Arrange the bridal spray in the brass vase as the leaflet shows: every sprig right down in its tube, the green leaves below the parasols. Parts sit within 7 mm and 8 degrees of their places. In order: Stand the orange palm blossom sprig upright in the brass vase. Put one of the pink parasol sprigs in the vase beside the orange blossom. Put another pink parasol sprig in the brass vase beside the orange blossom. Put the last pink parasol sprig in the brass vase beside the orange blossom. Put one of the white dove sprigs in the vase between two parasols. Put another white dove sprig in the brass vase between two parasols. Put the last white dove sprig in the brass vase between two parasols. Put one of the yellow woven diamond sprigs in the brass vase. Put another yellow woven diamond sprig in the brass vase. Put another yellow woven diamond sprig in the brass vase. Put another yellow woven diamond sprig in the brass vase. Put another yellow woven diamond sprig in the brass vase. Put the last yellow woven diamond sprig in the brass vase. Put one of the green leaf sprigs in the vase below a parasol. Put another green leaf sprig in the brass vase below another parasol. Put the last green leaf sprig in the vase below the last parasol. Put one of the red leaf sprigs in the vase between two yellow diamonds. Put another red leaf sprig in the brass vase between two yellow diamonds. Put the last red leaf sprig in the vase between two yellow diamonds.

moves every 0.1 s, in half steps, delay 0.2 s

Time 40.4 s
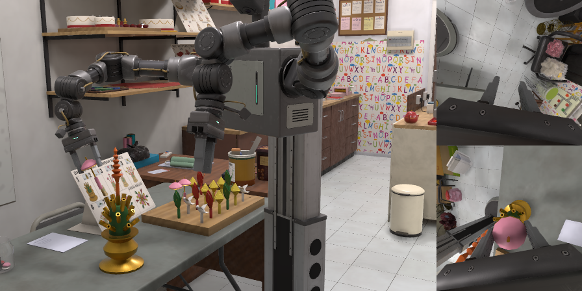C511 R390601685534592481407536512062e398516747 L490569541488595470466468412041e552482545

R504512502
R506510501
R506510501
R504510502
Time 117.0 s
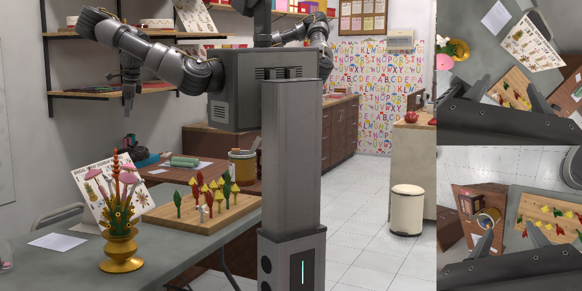C511 R555568852500594533481532407068e607479824 L413561762485597521500479598078e397478691

B500500443
R496498498 B500500449
B500500456
L499500498 B500500463
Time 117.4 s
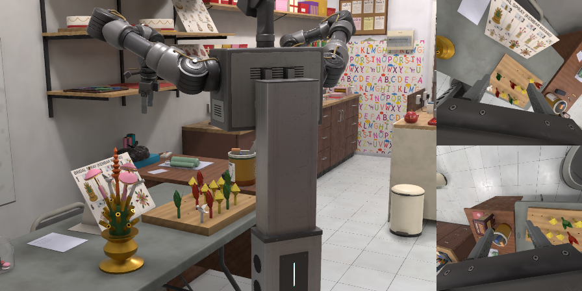C511 R584568847506594532464532412068e631479809 L428561785489597524518479596078e400478719

B500500471
R497500500 L498500497 B500500479
B500500486
L496500498 B500500493
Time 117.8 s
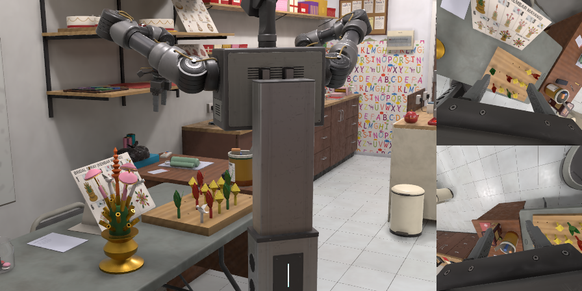C511 R600568842509594531455532417068e644479799 L439561797492597525528479594078e404478736

R497498500
hold
hold
hold
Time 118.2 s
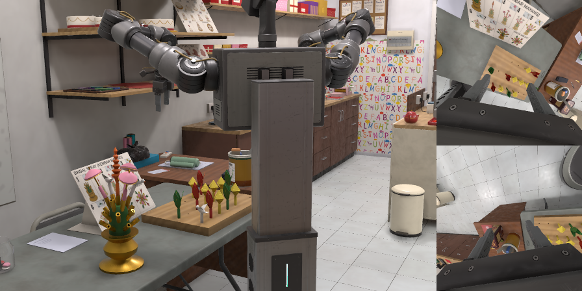C511 R603568841510594531454532418068e646479796 L440561799492597525529478593078e405478739

L508512497498508501500
L515528496497518502500
L522542495495528504500
L528550493495536507500
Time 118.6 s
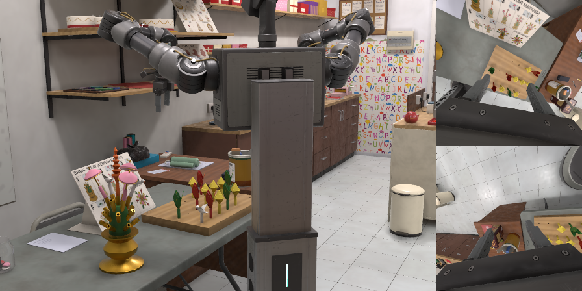C511 R603568841510594531454532418068e646479796 L441563799493597524533479592078e405479740

L530556489493540508500
L531556488492540506500
L533556487494538505500
L532556485494538505500e513522533
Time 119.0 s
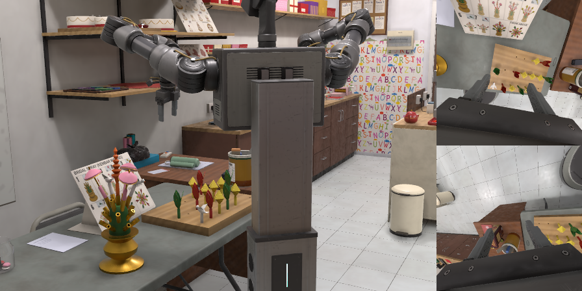C511 R602568841510594531454532417068e646479796 L447574797494597522557485581078e406483746

L532556485494540505500
L533554484494540505500
L533556481494538505500
L533558481494538505500
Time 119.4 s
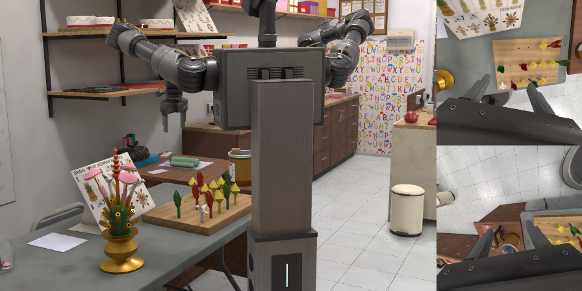C511 R603568841510594531454532417068e646479796 L453586794496598518578492562078e409489753

L535558480495538504500
L534556478494538502500
L534558475492540503500e524536537
L534558475492540503500e530538538
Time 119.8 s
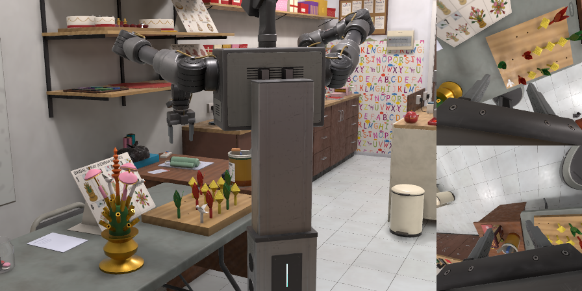C511 R603568841510594531454532417068e646479796 L461598790497599515593497538078e413496761

L534558475494538502500e523548533
L533560474494540502500e520568528
L533560474494540502500e517572525
L532560472492538503500e523562525
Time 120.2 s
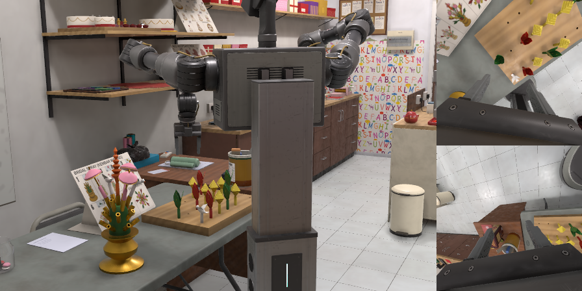C511 R603568841510594531454532417068e646479796 L468611785498599510600501510078e419505768

L532560472494538502500e530556528
Re498498501 L532560472493540501500e530552522
L532562472493540501500
L528564475494538499500
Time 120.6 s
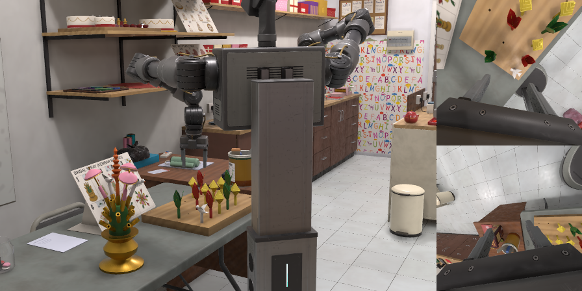C511 R602568841510594531454532418068e646478796 L474624779499600506598502481078e424519774

L523560477494534499500
L518554481494530499500e508566497
L511546488497522500500
L505540491499516498500
